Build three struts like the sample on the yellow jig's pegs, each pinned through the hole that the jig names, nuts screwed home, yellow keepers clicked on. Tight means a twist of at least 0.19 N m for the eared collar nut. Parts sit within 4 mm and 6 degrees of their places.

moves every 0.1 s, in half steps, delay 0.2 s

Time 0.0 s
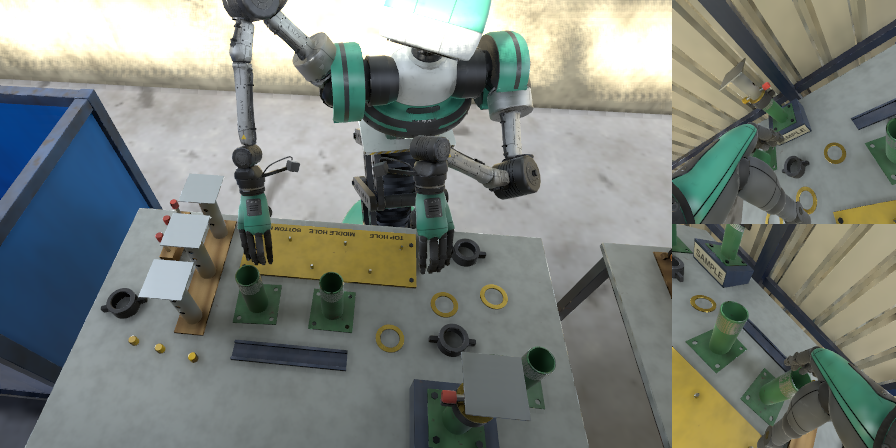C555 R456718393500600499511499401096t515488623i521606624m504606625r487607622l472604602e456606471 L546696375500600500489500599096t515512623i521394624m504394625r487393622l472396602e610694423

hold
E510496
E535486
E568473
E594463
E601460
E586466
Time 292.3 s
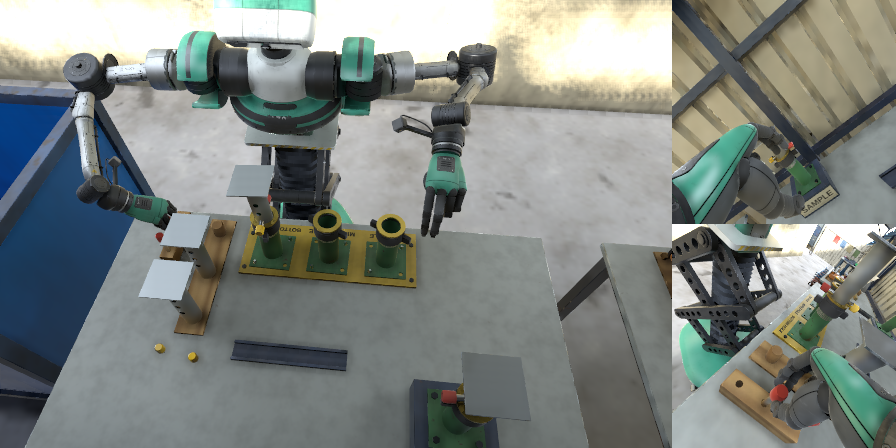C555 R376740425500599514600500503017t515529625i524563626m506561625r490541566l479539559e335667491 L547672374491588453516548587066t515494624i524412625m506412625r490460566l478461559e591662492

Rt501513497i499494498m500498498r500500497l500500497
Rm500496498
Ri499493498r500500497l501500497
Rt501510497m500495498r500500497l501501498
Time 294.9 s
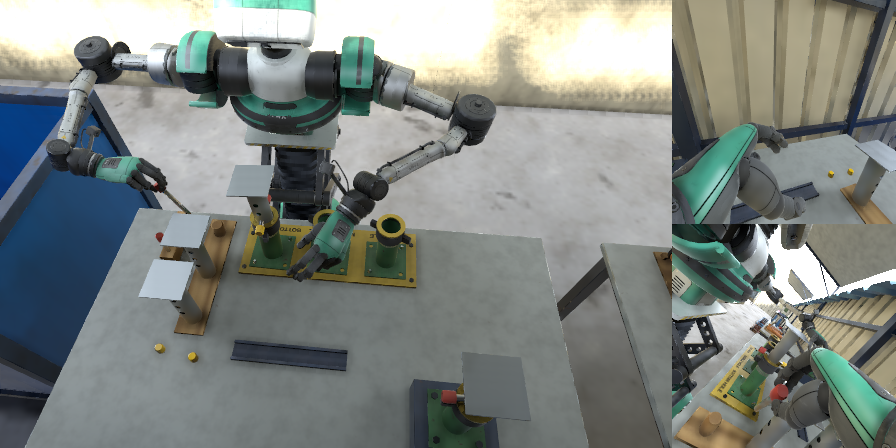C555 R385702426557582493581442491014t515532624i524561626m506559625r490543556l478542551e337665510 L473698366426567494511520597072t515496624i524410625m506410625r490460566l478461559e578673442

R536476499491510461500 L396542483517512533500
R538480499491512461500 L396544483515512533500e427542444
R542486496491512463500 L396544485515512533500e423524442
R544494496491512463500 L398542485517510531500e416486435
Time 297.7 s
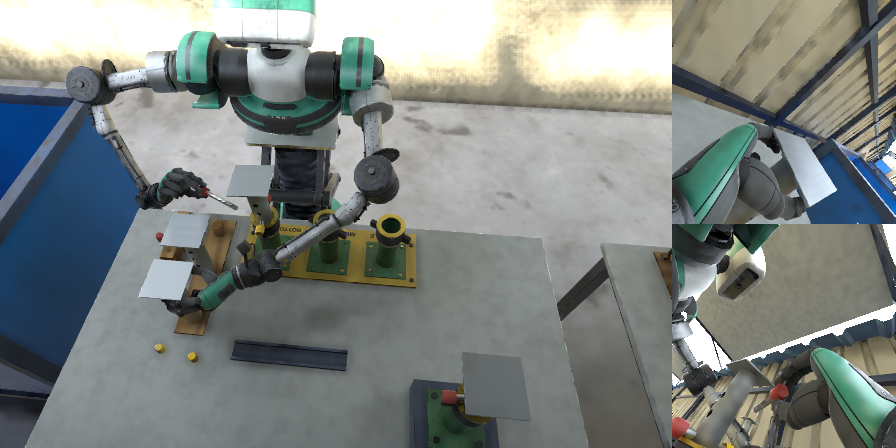C555 R413702420591500459500400500014t515532624i524561626m506559625r490543556l478542551e335672487 L402723365405513527527500596072t515496624i524409625m506410625r490460566l478461560e521686414

Le494506503
hold
Lt500496500i500503500m500503500
Lt500494500i500505500m500505500
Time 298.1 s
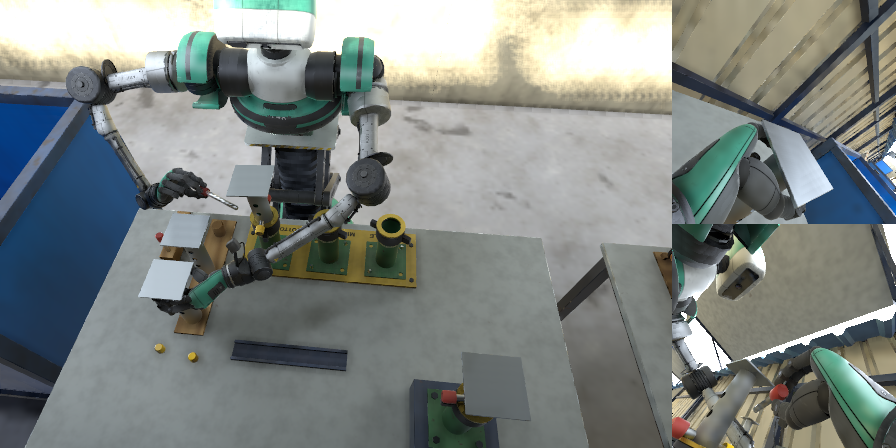C555 R413702420591500460500400500014t515532624i524561626m506559625r490543556l478542551e335671487 L399723366405513527527500596072t515496624i524409625m506410625r490460566l478461559e519688414

Rt501513496i498490497 Li500505500m500505500
Lt500495500i500505500m500505500
Lt500495500i500505500m500505500
Lt500495500i500505500m500505500
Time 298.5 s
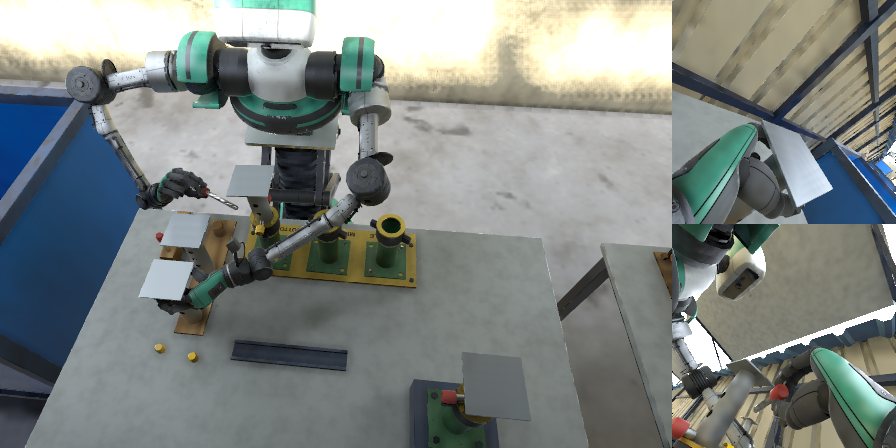C555 R413702420591500460500400500014t515531624i524561626m506559625r490543556l478542551e335671487 L399723366405514527527500596062t515491624i524414625m506414625r490460566l478461559e519688414

Lt500496500i500505500m500505500
Lt500496500i500505500m500505500
Lt500496500i500505500m500505500
Lt500496500i500505500m500505500
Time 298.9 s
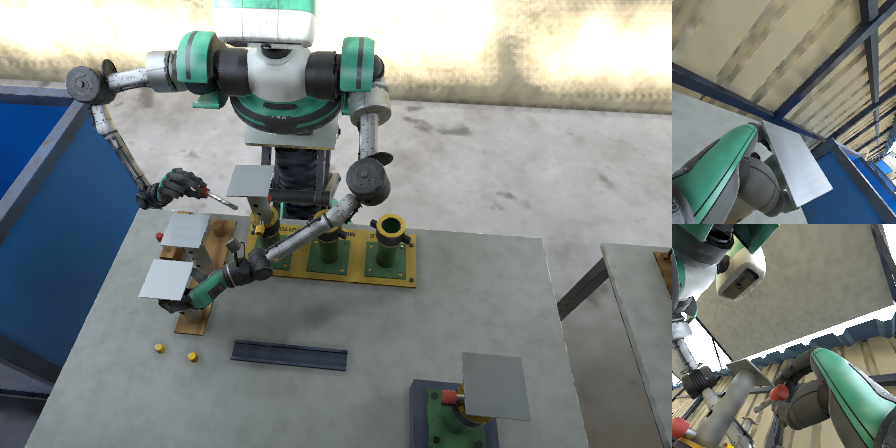C555 R413702420591500460500400500014t514531624i524561626m506559625r490543556l478542551e335671487 L399723366405514527527500596051t515486624i524420625m506420625r490460566l478461559e519688414

Lt500496500i500505500m500505500
Lt500496500i500505500m500505500
Lt500496500i500505500m500499500
Lt500496500i500499500m500499500
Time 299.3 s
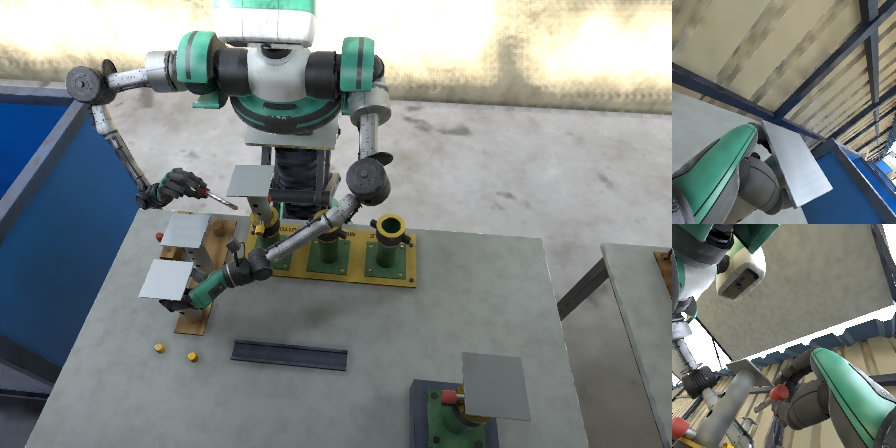C555 R413702420591500459500400500014t514531624i524561626m506559625r490543556l478542551e335671487 L399723366405513527527500596041t515481624i524426625m506425626r490460566l478461559e519688414

Lt501487498i499506499m500507498r500500499l501500499
Lt502473492i498514496m500515495r500500497l501500497
Lt503463486i498521494m499521492
Lr500500497
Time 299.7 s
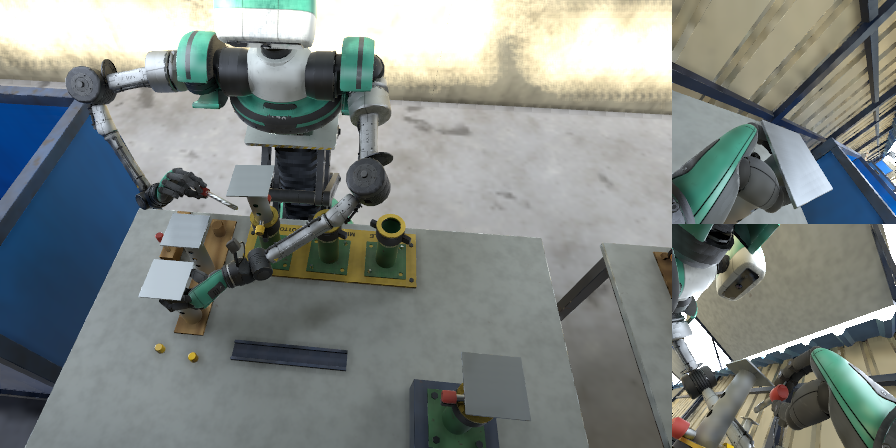C555 R413702420591500459500400500014t514531624i524561626m506559625r490543556l478542551e335671487 L399723366405513527527500596036t515478624i524428625m506427625r490460565l479461558e519688414

Lt503463486i498521494m499520493r500500497l501499497
hold
Lr500500497
Lr500499497l500500498
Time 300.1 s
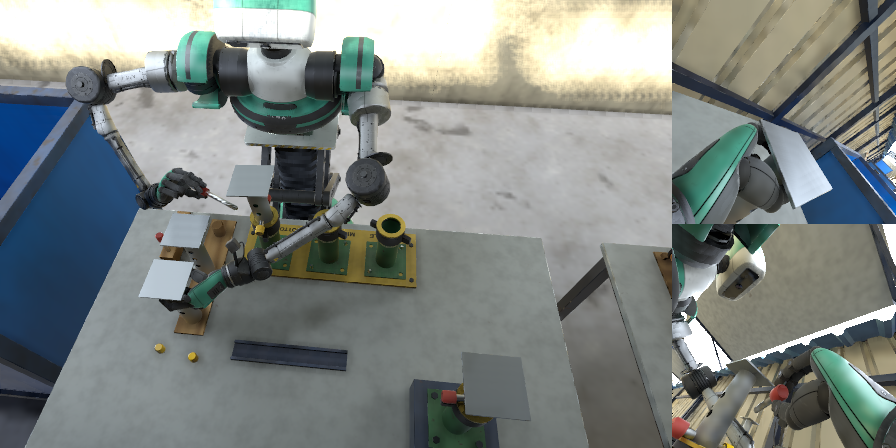C555 R413702420591500459500400500014t514531624i524561626m506559625r490543556l478542551e335671487 L399723366405513527527500596034t515477624i524429625m506428625r490460561l479460555e519688414

hold
hold
Lr500499498l500499498
L504500500
hold
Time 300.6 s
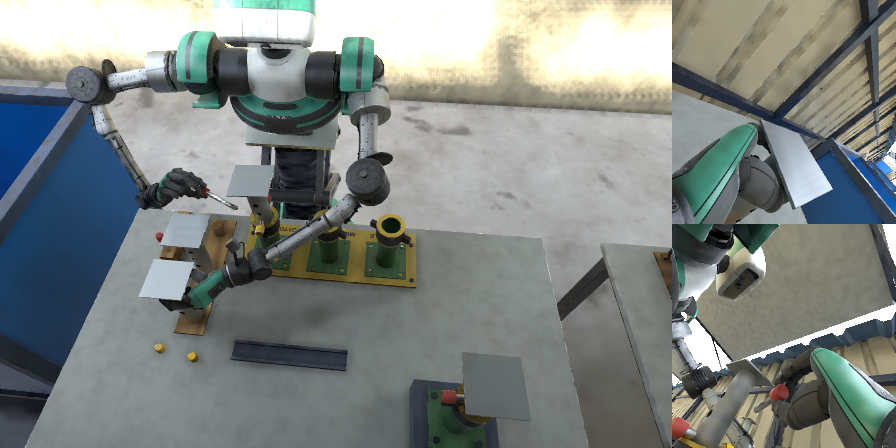C555 R413702420591500459500400500014t514531624i524561626m506559625r490543556l478542551e335671487 L399723366405513527527500596034t515477624i524429625m506428625r490459558l479460553e519688414

Lr499499499l500499499
hold
hold
R500484500 L500480500
R498464500 L500458500
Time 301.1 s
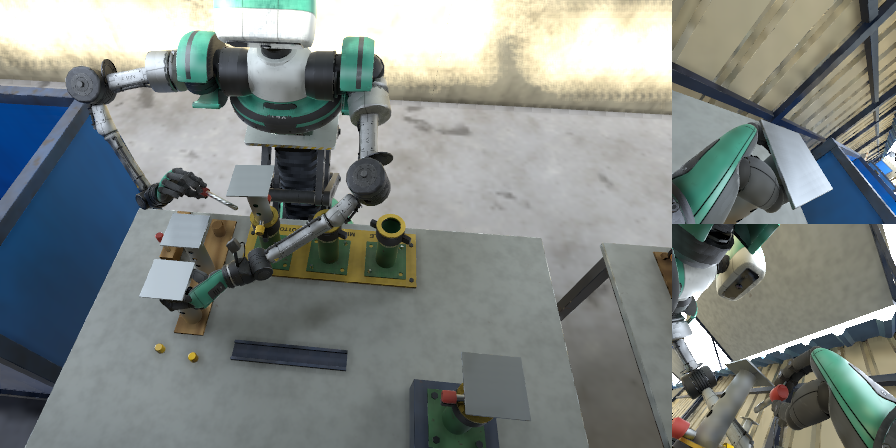C555 R413702420591500459500400500014t514531624i524561626m506559625r490543556l478542551e335671487 L399723366405513527527500596034t515477624i524429625m507428625r490458556l478458551e519688414

R490440497 L500430500
R478422496 L502406500
R463412491498502500500 L504392504t506463485r500499499
R455412486498504500500 L509386507
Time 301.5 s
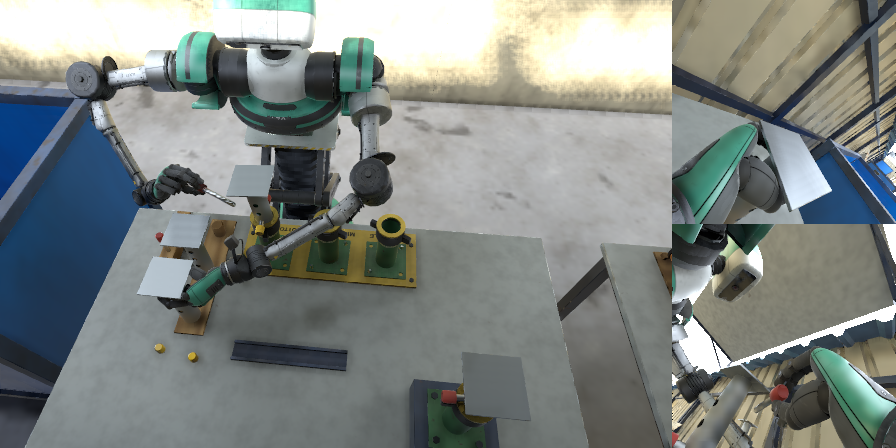C555 R411694419591501460500400500014t514531624i524561626m506559625r490543556l478542551e335669495 L399715365405514527527499596034t514477624i524429625m506428625r489458556l478458551e523686414

R448420480496506502500 L519384512e534544519
R448430478496506502500i498490496m500496498 L533384515498500500500t509463486i498519495e536538519
R462446479496506500500 L552384518498494500500e544524516
R478464482498506500500 L562388525498490502500
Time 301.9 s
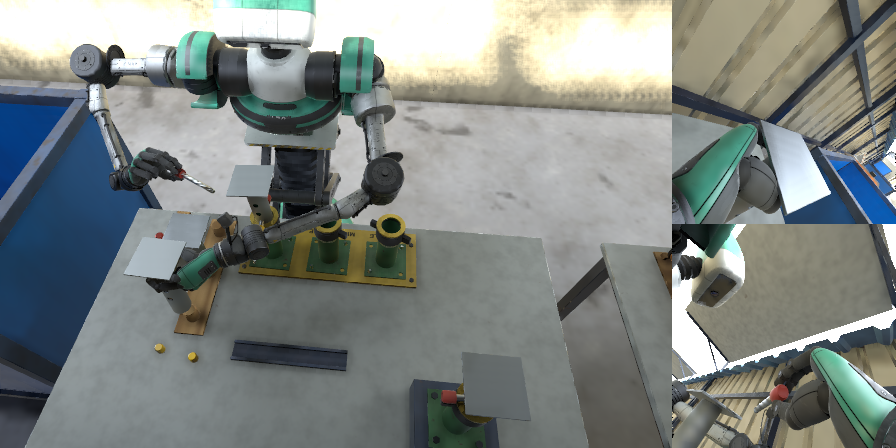C555 R402678416590501457502400501014t514531624i524561626m506559625r490543556l478542551e336666505 L401695367405514527527499596033t512477624i524430625m506427625r490457556l478458551e530691417

R493482491 L579404529500486502500t510463485i497519494
L589414533498484502500
L599432534498482502500
L607444533500484502500e584498539
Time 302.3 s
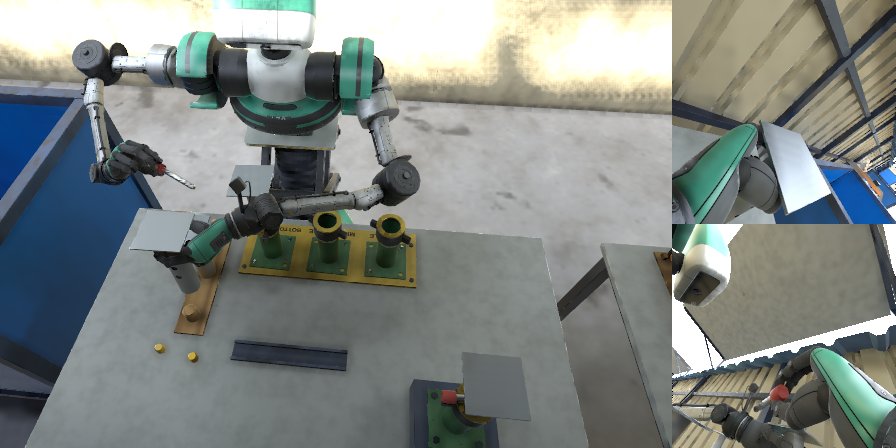C555 R397671412589501454503400502014t514531624i523560625m506559625r490543556l478542551e336666506 L415675371403514519519499598034t513477624i523430625m506427625r490457556l478458551e541695421

L613460529500490500500e596480546
L615470526500496500500e605464553
L614484522e608456563
L610492519e600450570
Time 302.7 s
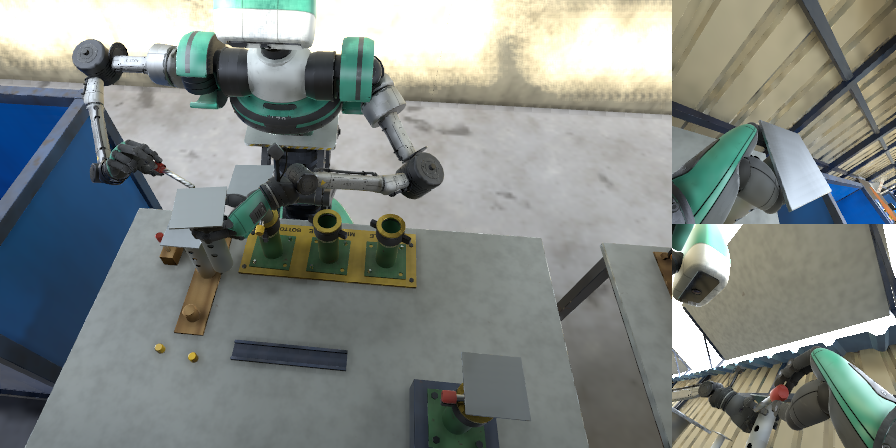C555 R397671412589501454502400502014t514531624i523560625m506559625r490543556l478542551e336666506 L436666376401514509509500600033t514477624i523430625m506428625r490457556l478458551e560693431

R500498502 L587496511e580452561
L561496507e552462546
L530498503e526478524
Le511490509
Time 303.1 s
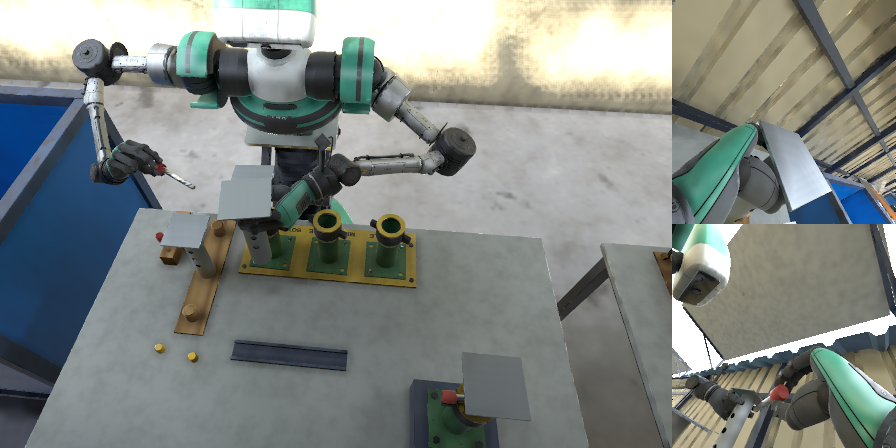C555 R398671412589501454502400502014t514531624i523560625m506559625r490543556l478542551e336666506 L456665379401514508508499600033t514477624i523430625m506428625r490457556l478458551e575684443

hold
L500494502498500500500
hold
hold
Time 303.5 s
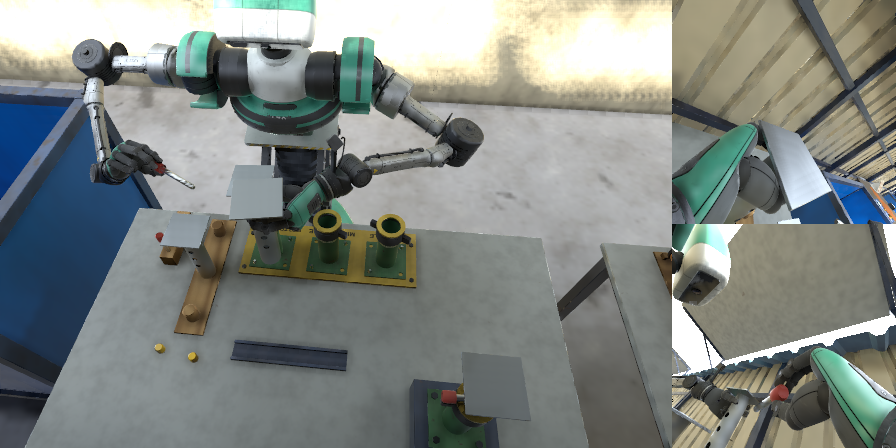C555 R397671412589501454502400502014t514531624i523560625m506559625r490543556l478542551e336666506 L459665379401513509509499600033t514477624i523430625m506428625r490457556l478458551e577683444

hold
hold
hold
L500496504500500498500
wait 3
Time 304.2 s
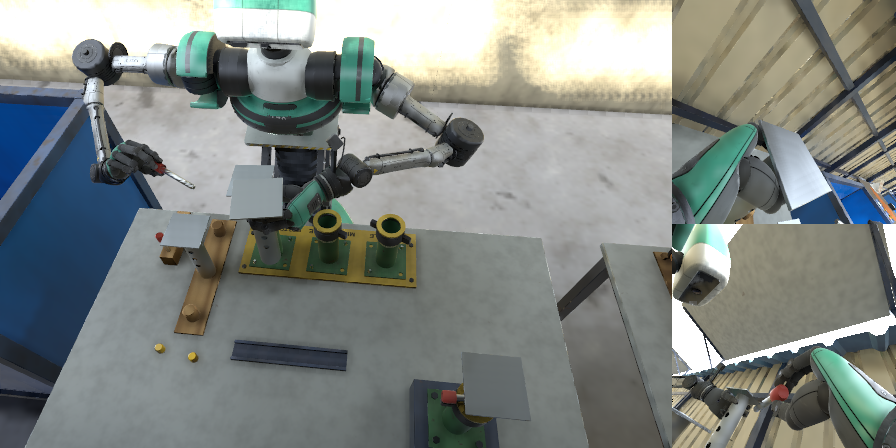C555 R397671412589501454502400502014t514531624i523560625m506559625r490543556l478542551e336666506 L459665379401513509509500600033t514477624i523430625m506428625r490457556l478458551e577683444

B499502500
B495507500
L500494504 B489515500
B482523500
B477530500
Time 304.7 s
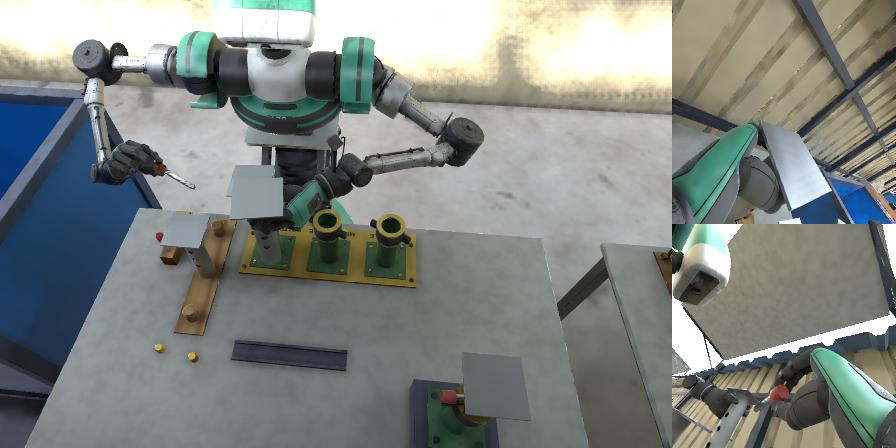C555 R398672413589501454502400502014t514531624i523560625m506559625r490543556l478542551e339666507 L460666379401514509509499600033t514477624i523430625m506428625r490457556l478458551e580683445

B472535500
B469540500
B467543500
B467544500
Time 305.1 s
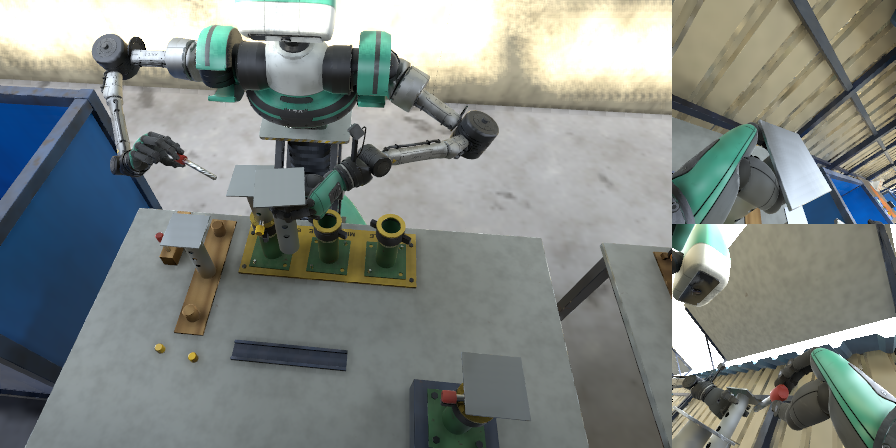C555 R412671422589501454502400502014t514531624i523560625m506559625r490543556l478542551e353666517 L473665389401513509509500600033t514477624i523430625m506428625r490457556l478458551e594683455

B467543500
B468541500
B471537500
Lt509463485 B475531500
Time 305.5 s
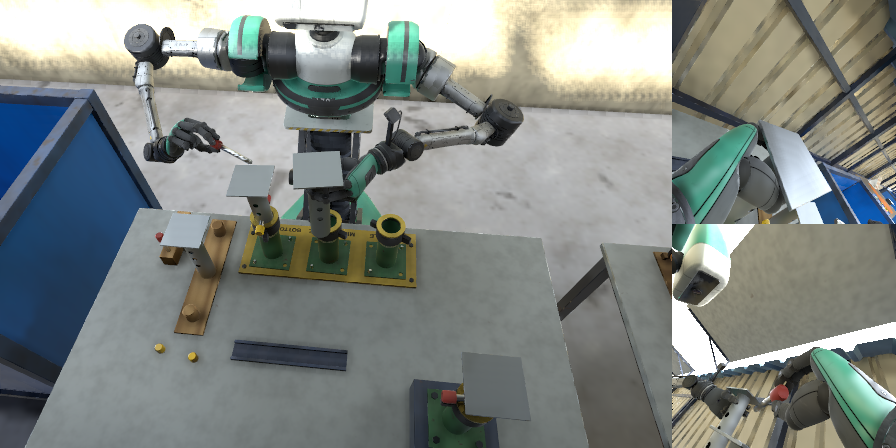C555 R431671434589501454503400502014t514531624i523560625m506559625r490543556l478542551e371666529 L492665400401513509509500600033t514477624i523430625m506428625r490457556l478458551e612683467

B481524500
B487517500
B493509500
hold
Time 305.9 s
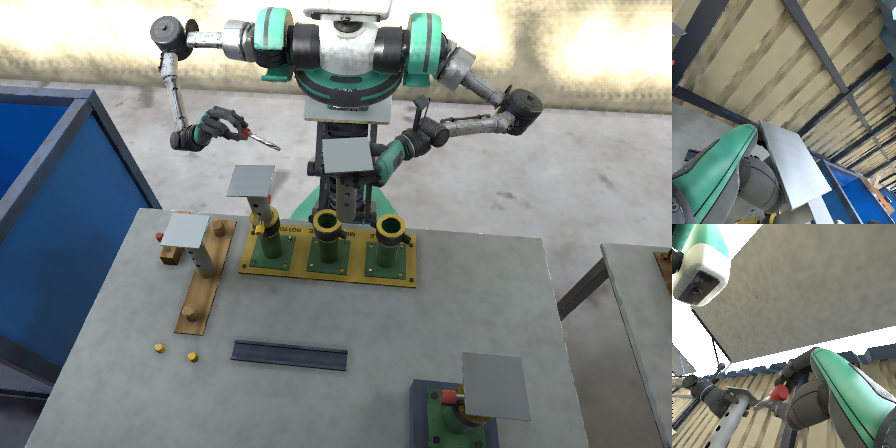C555 R444671443589501454503400502014t514531624i523560625m506559625r490543556l478542551e382666536 L505665409401513509509500600033t515477624i523430625m506428625r490457556l478458551e623683474

hold
hold
hold
L504494504
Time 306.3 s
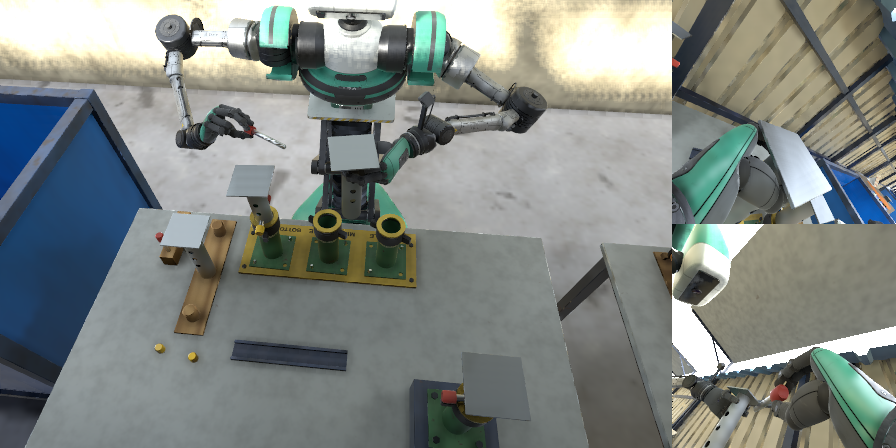C555 R445672443589501454502400502014t514531624i523560625m506559625r490543556l478542551e383666537 L506665410401514509509499600033t516477624i523430625m506428625r490457556l478458551e624683474

hold
hold
hold
R512510505498504500500 L518500502500502498500
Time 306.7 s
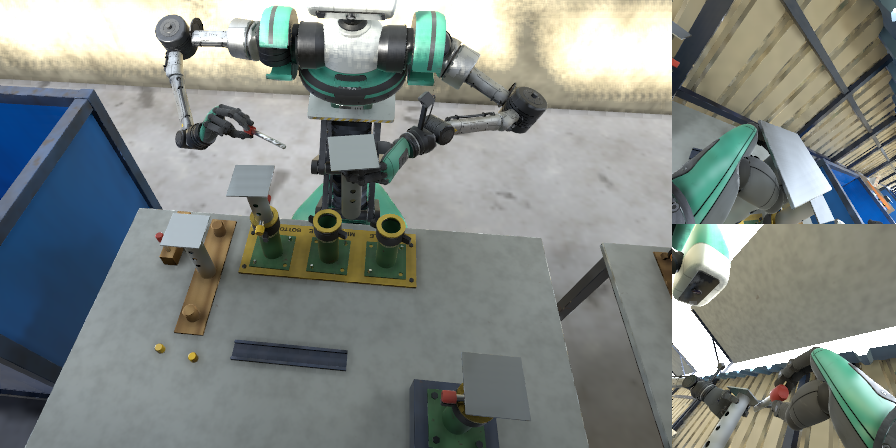C555 R445671443589501454502400502014t514531624i523560625m506559625r490543556l478542551e383666536 L506665410401513509509500600033t516477624i523430625m506428625r490457556l478458551e624683475

R531522507498506500500 L540504501500504500500
R555538511498512500500 L564508499t506463485
R573550514496516502500 L576512500
R586560515496520502500 L584518499
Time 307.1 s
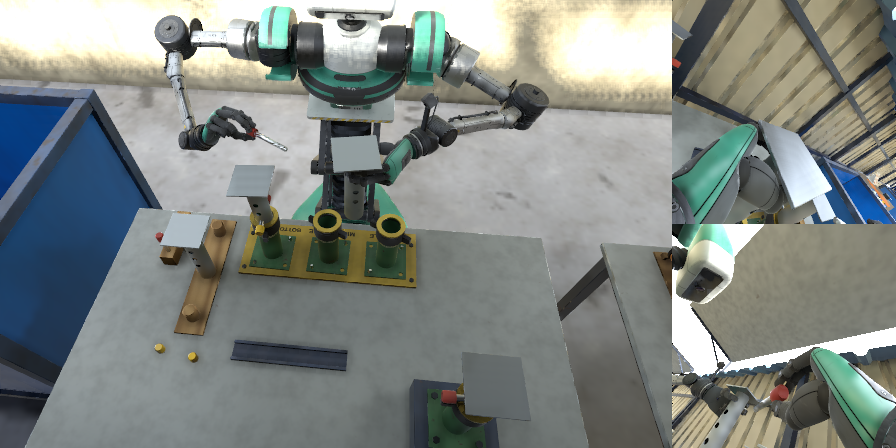C555 R448675444588501452503400503014t514531624i523560625m506559625r490543556l478542551e383666535 L511666410401513510511499599033t516477624i523430625m506428625r490457556l478458551e628680480

R590560516496522502500 L584520499
R594560516496524502500t503514496m500497499 L570518498500498498500
R596556518496526502500 L552514500
R598554518496526504500 L528508502
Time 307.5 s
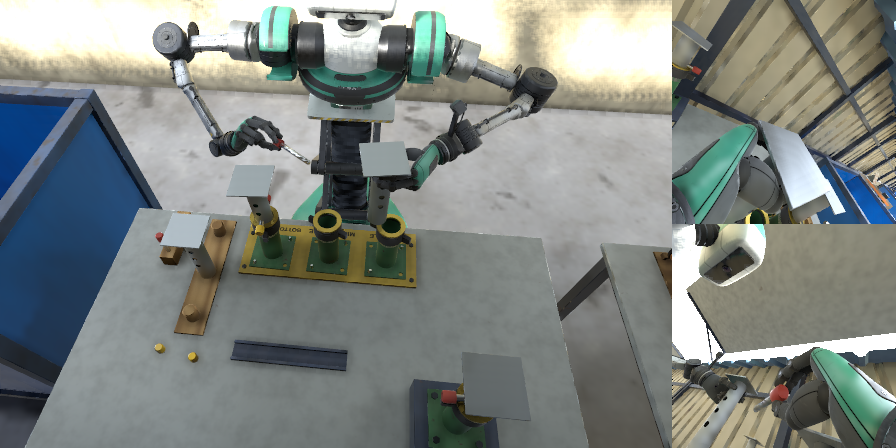C555 R465687446580501440504400504014t514531624i523560625m506559625r490543556l478542551e382669526 L527671409401513510510499600033t515477624i523430625m506428625r490457556l478458551e634677492

R598550518496526504500 L512502503
R600548516496528504500
R602544517496530502500
R604542517494532503500
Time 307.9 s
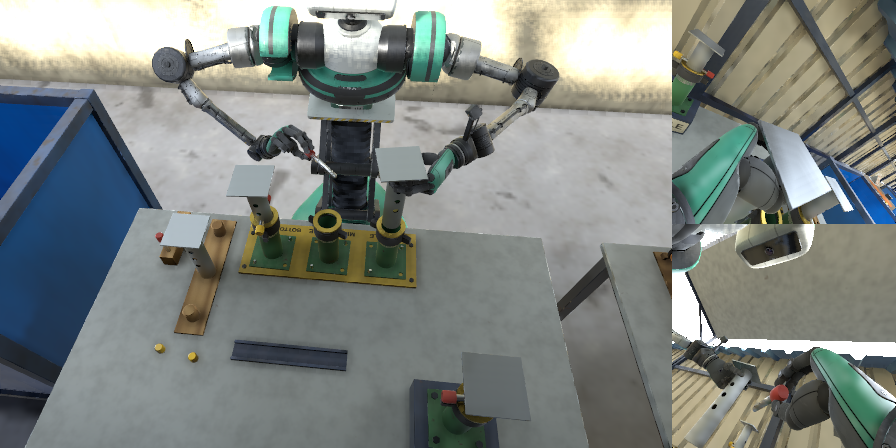C555 R485698448568501426507400505014t515531624i523561625m506559625r490543556l478542551e386680506 L532673409401514509509499600033t515477624i523430625m506428625r490457556l478458551e635676494

R606538517494532504500
R610534519496534504500e607614435
R610530519496534504500e622614451
R608524519496534502500e630606471
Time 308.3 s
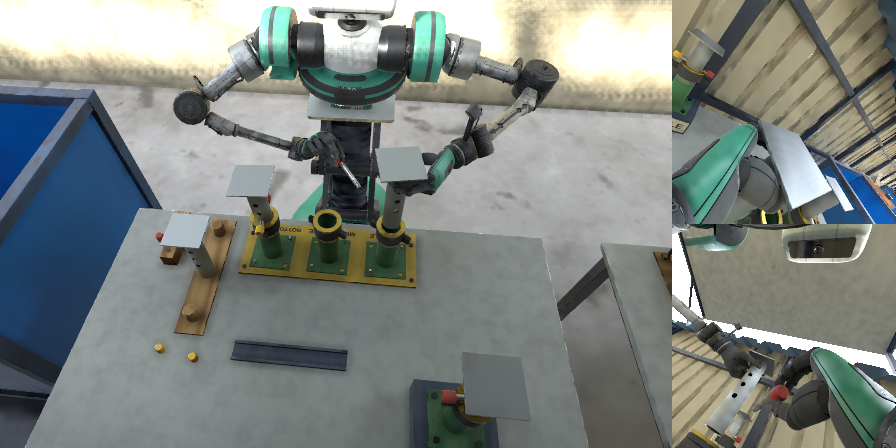C555 R506707450550500413510401506014t515531624i523561625m506559625r490543556l478542551e403702489 L532673409401514509509499600033t515477624i523430625m506428625r490457556l478458551e635676494

R602520515496534502500e630592491
R579510513496526502500
R551504510498518502500
R523500506
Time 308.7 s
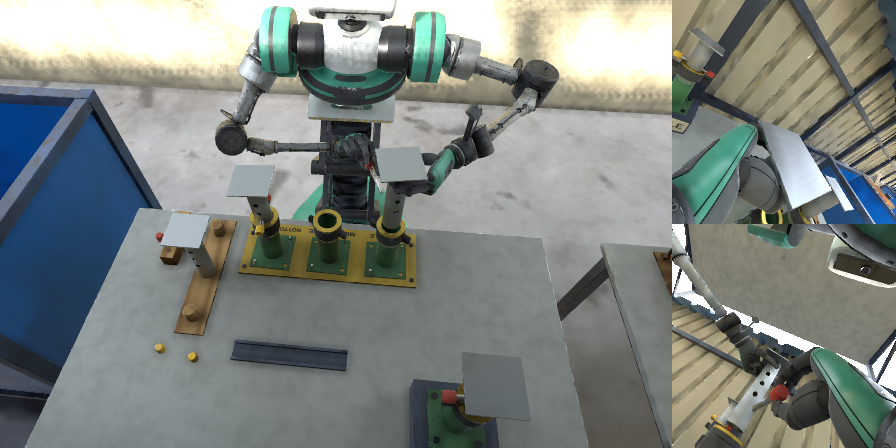C555 R526712453528498404513401506014t515531624i523561625m506559625r490543556l478542551e429721486 L532673408401514509509499600033t515477624i523430625m506428625r490457556l478458551e635676494

R508498503
hold
hold
hold
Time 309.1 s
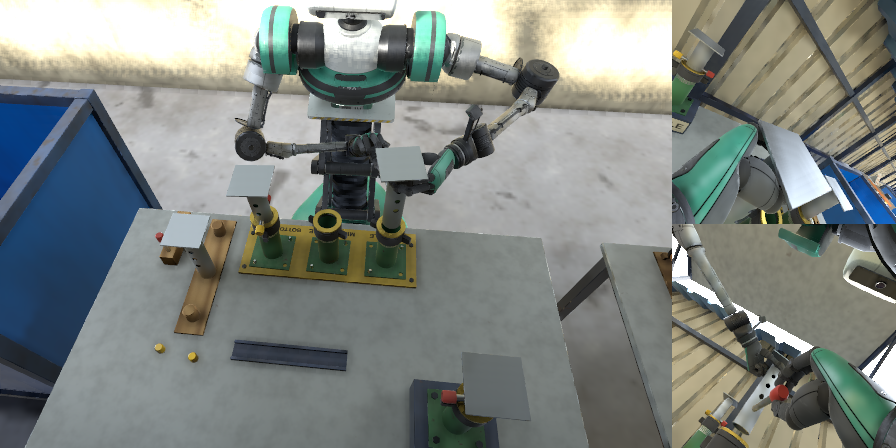C555 R531712453522498403514401505014t515531624i523561625m506559625r490543556l478542551e433723486 L532673409401513509509499600033t515477624i523430625m506428625r490457556l478458551e635676494

hold
R499500488498504500500 L500500502498498498500
R500500476498506500500 L500506502
R501500468498508500500 L502512502500498498500
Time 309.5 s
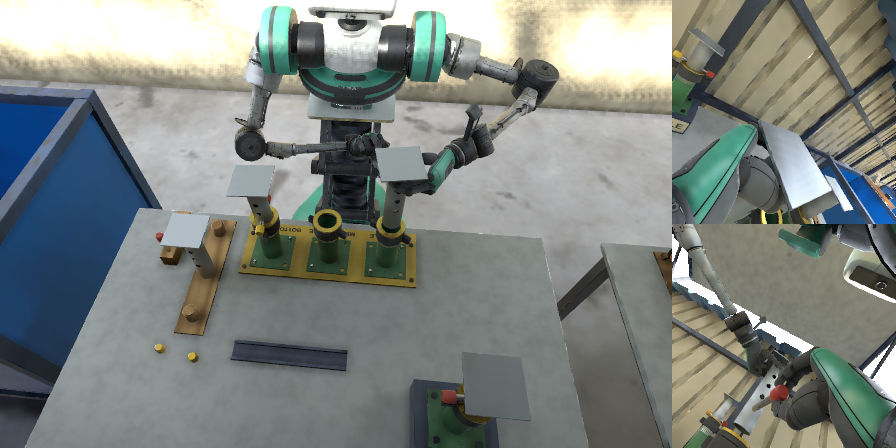C555 R531712453522498402514401506014t515531624i523561625m506559625r490543556l478542551e433723486 L532673409401514509509500600033t515477624i523430625m506428625r490457556l478458551e635676494

R503500470500506500500 L502510502500498500500
R502500482500504500500
R501498494 L500498504
L500496504500500498500
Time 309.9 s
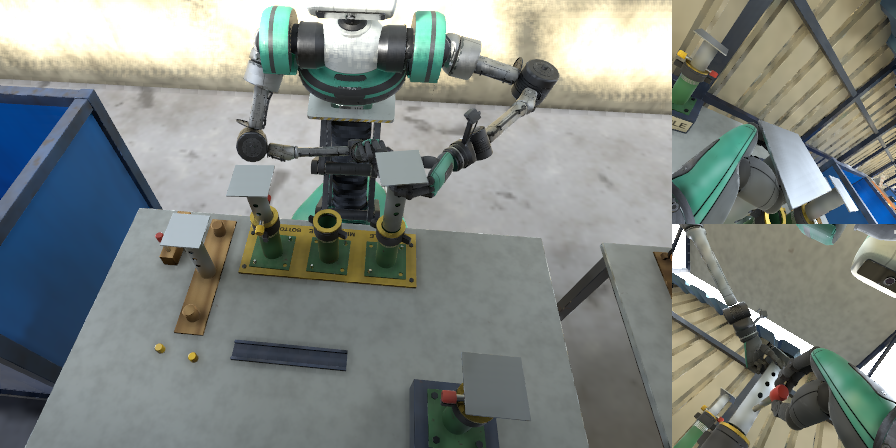C555 R531713447518497402515401505014t515531624i523561625m506559625r490543556l478542551e435723486 L533676408401514507507500600033t515477624i523430625m506428625r490457556l478458551e635677495

hold
L500496502
hold
hold
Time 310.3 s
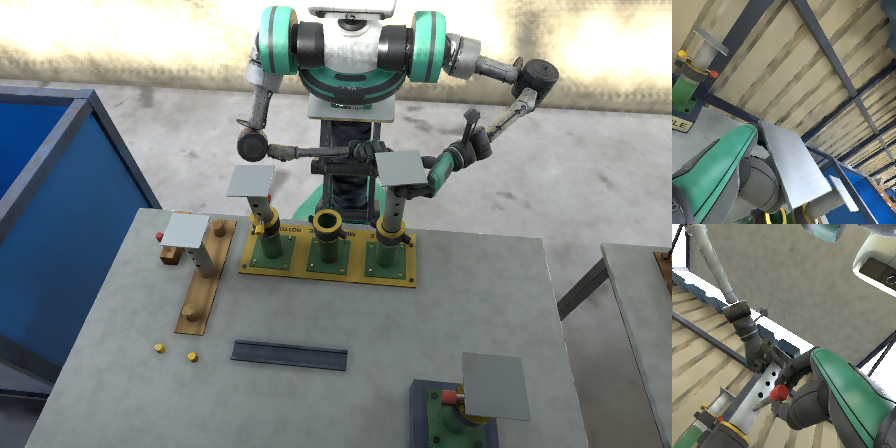C555 R531713446517497402515401505014t515531624i523561625m506559625r490543556l478542551e435723486 L533676408401514507507500600033t515477624i523430625m506428625r490457556l478458551e635676495

L500496502
L500500502
L500504502
L500504502
L500504504
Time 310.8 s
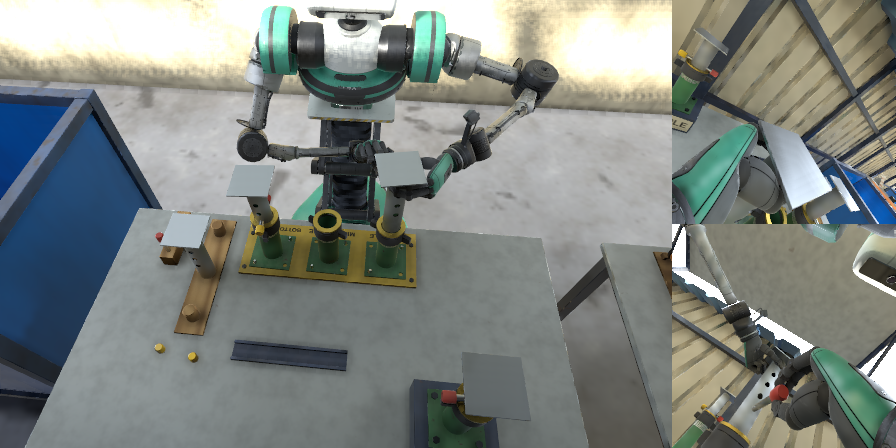C555 R531713446517497402515401505014t515531624i523561625m506559625r490543556l478542551e435723486 L533677408401514507507499600033t515477624i523430625m506428625r490457556l478458551e635677495

L500504504
L500502504
Rt501514496
hold
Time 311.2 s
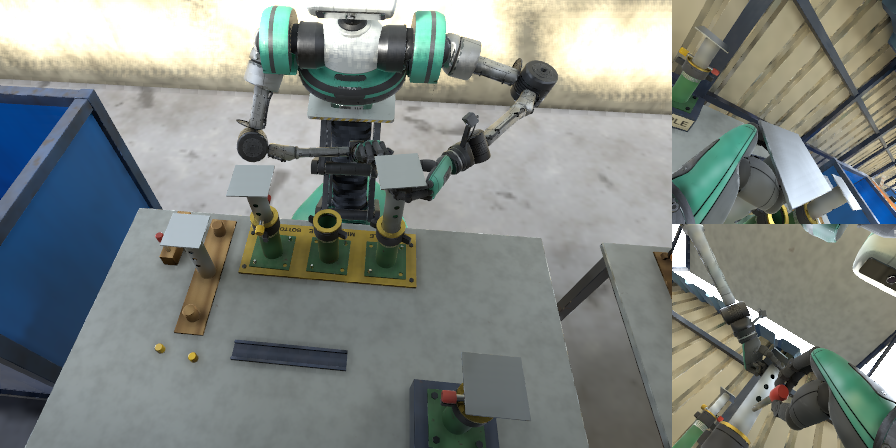C555 R531713446517497402515401505014t515531624i523561625m506559625r490543556l478542551e435723486 L532679408401514507507500600033t515477624i523430625m506428625r490457556l478458551e635678495

hold
R500498498498502500500e503496492 L502500504502500500500
R501500494 L502508504
R501500490 L502518504
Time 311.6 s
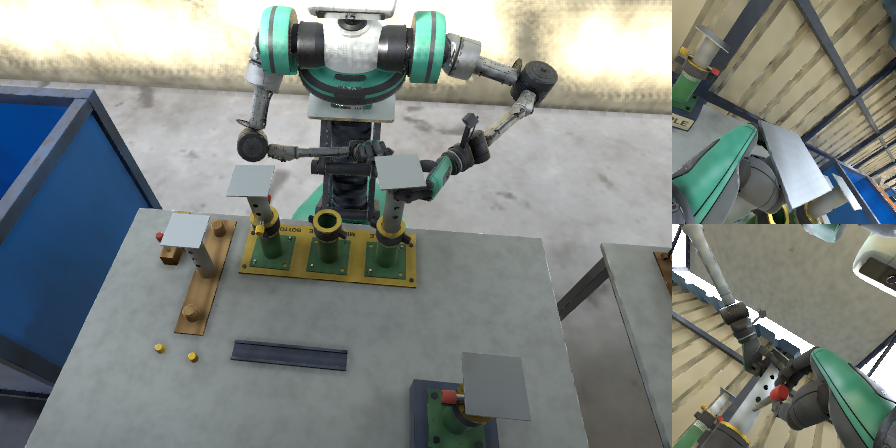C555 R531713446517497401515401505014t514531624i523561625m506559625r490543556l478542551e435723485 L533679408401514507507499600033t515477624i523430625m506428625r490457556l478458551e635678495

R501498492 L502524502
R499496494 L500534502
L500544502
L500548504
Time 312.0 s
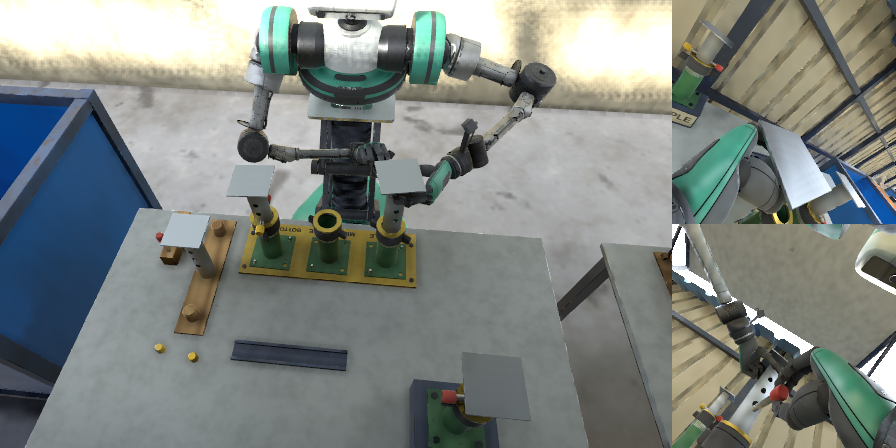C555 R531713444517497401515401506014t514531624i523561625m506559625r490543556l478542551e436722484 L533685408401514507507499600033t514477624i523430625m506428625r490457556l478458551e635681496

L500548504
L500548502
L500548502
L500542502e490528505
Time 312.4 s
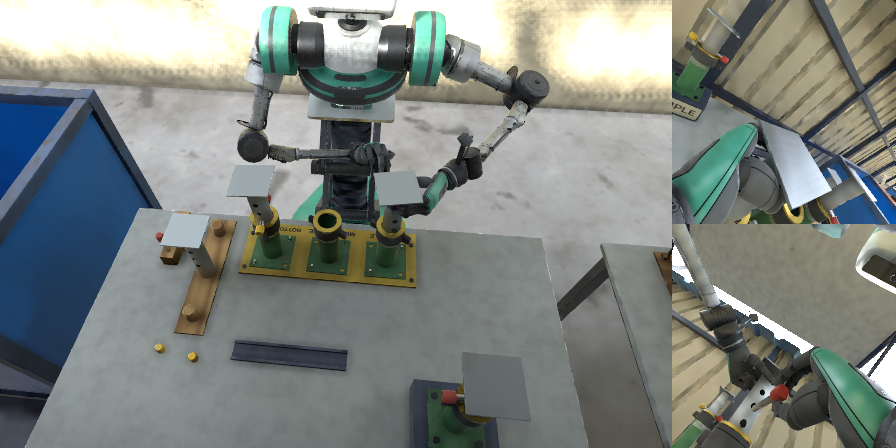C555 R531713444517497401515401506014t514531624i523561625m506559625r490543556l478542551e436722484 L533696408401513507507498600033t514477624i523430625m506428625r490457556l478458551e633688497

L500534502e492520503
L498518504e496510500
Le500500500
L500496502
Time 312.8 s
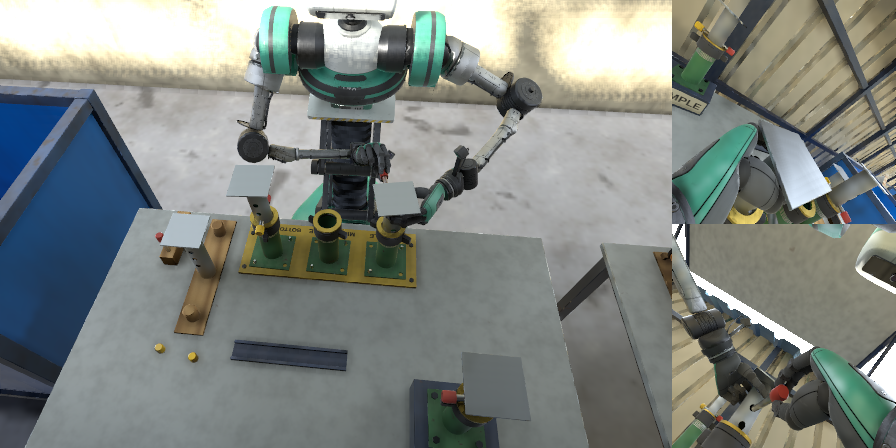C555 R531713444516497401515401506014t514531624i523561625m506559625r490543556l478542551e436723484 L533704408401513508507498600033t514477624i523430625m506428625r490457556l478458551e631694498

hold
Rt503513496m500496498
hold
hold
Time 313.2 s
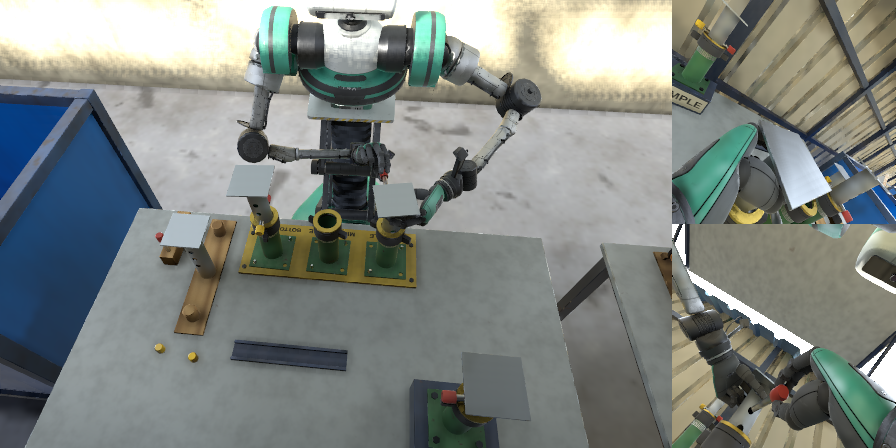C555 R531713444516497401515401506014t514531624i523561625m506559625r490543556l478542551e436723484 L533704408401513507507499600033t514477624i523430625m506428625r490457556l478458551e631694498

R502500496
R503500490
R503500486
R501498488500500500500
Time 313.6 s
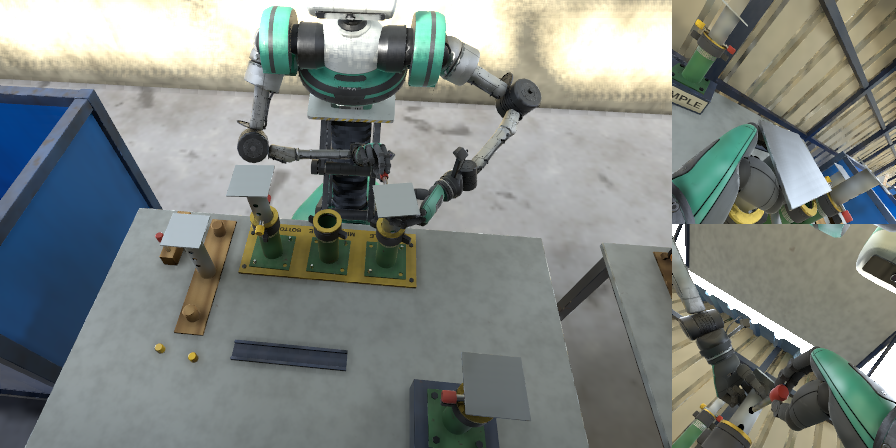C555 R532713443516497401515401506014t515531624i523561625m506559625r490543556l478542551e436723484 L533704408401513507507499600033t514477624i523430625m506428625r490457556l478458551e631694498

R501498490
R501498492
R501498494
R500498498
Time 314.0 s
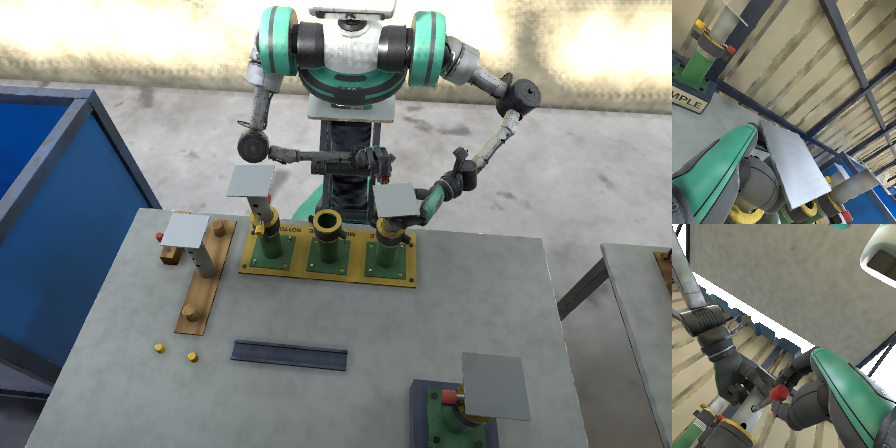C555 R532713440516497401515401505014t515531624i523561625m506559625r490543556l478542551e436722483 L533704408401513507507499600033t514477624i523430625m506428625r490457556l478458551e631694498

hold
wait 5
R499498492
R500498480
R502498472500498500500 Lt508464486i500519494m499519494
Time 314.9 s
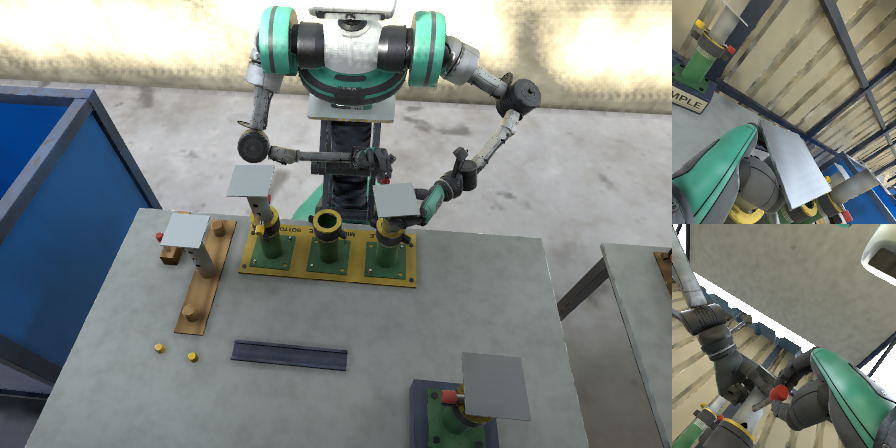C555 R532713440516497401515401505014t515531624i523561625m506559625r490543556l478542551e436722483 L533704408401513507507498600033t514477624i523430625m506428625r490457556l478458551e631694498

R503498470e503488486
R501496470e503488484
R502496472
R502498476
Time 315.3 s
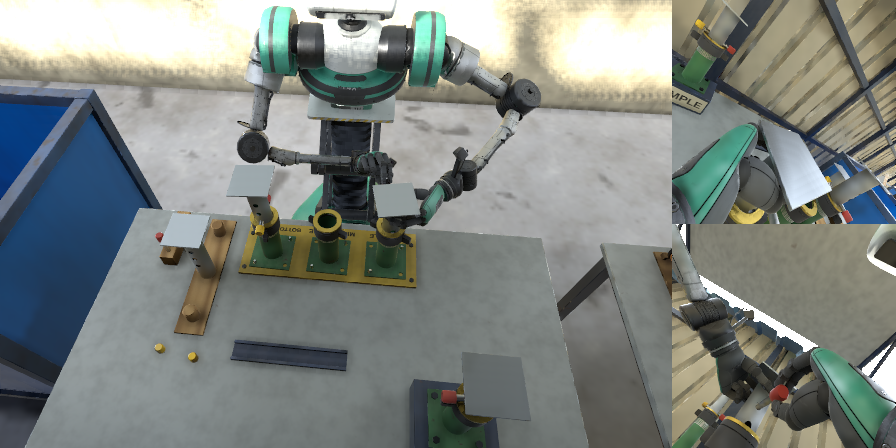C555 R532713434517497402515401505014t515531624i523561625m506559625r490543556l478542551e437720481 L533704408401513507507499600033t515477624i525430625m505428625r490457556l478458551e631694498

R502498478
R502498476
R502498472
R501498470
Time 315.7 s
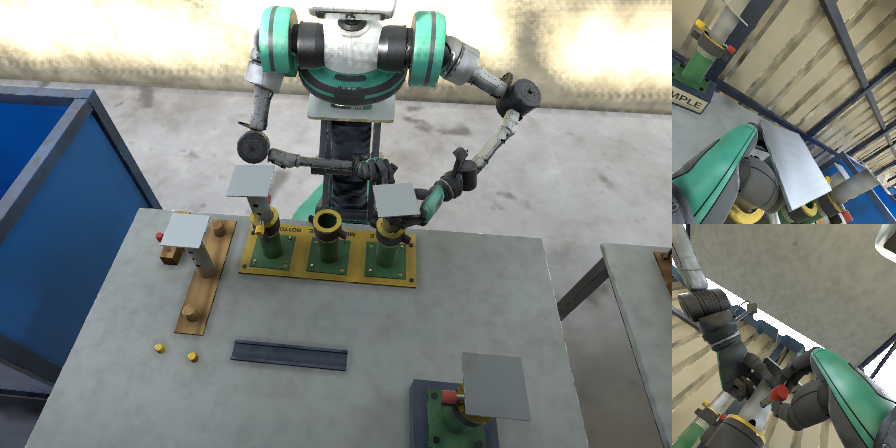C555 R533713428517498402515401505014t515531624i523561625m506559625r490543556l478542551e438720479 L533704408401513507507498600033t515477624i525430625m505428625r490457556l478458551e631694498

R502498476
R503498486
Rt501513497
hold
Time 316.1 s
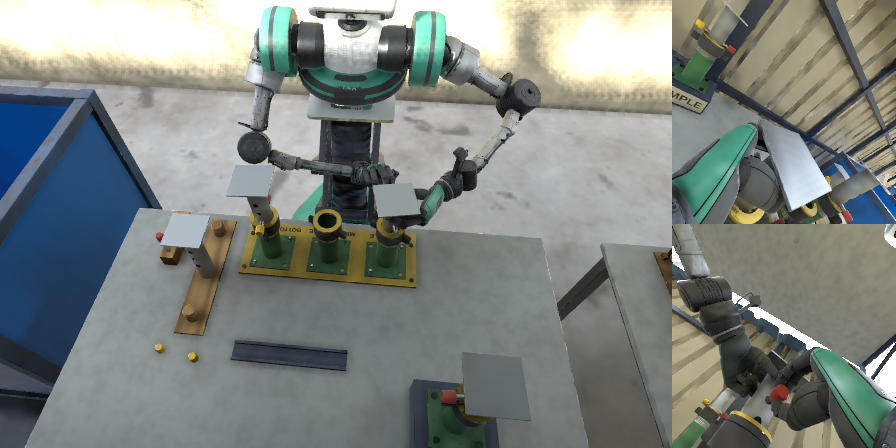C555 R533713422517498402515401505014t515531624i523561625m506559625r490543556l478542551e439719478 L533704408401513507507498600033t515477624i525430625m505428625r490457556l478458551e631694498

hold
R500498500
R500498496
hold
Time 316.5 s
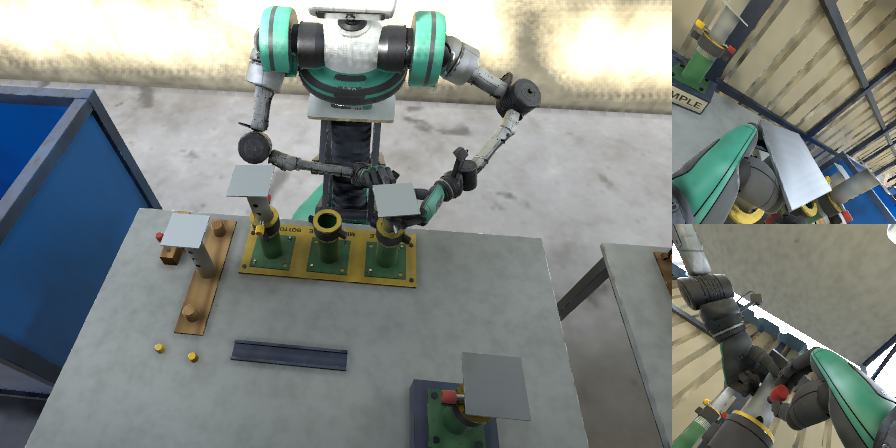C555 R534713422517498402515401505014t514531625i523560625m506559625r490543556l478542551e439719478 L533704408401513507507498600033t515477624i525430625m505428625r490457556l478458551e631694498

hold
hold
R498498502500500500500t501511497i499493498m500498499
Rt500504499i500498499m500499499
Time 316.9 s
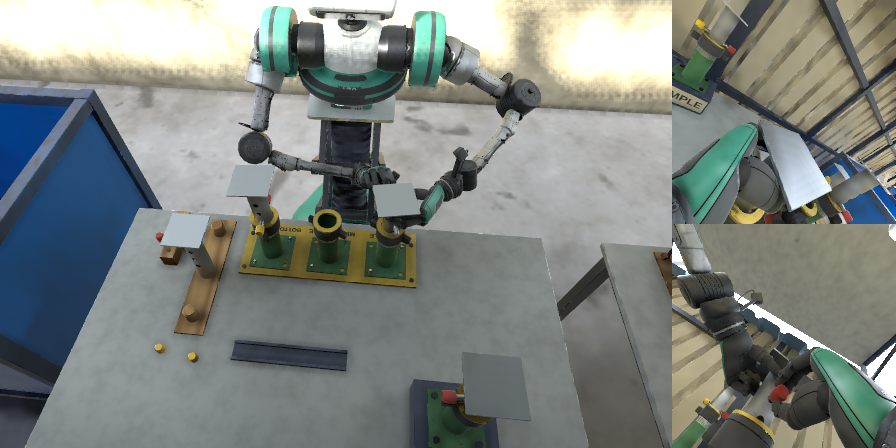C555 R534713421517498402515401505014t514531625i523560625m506559625r490543556l478542551e439719478 L533704408401513507507498600033t515477624i525430625m505428625r490457556l478458551e631694498

Rt500499500i500501500m500501500
Rt500498500i500501500m500501500
Rt500498500i500502500m500502500
Rt500498500i500503500m500503500
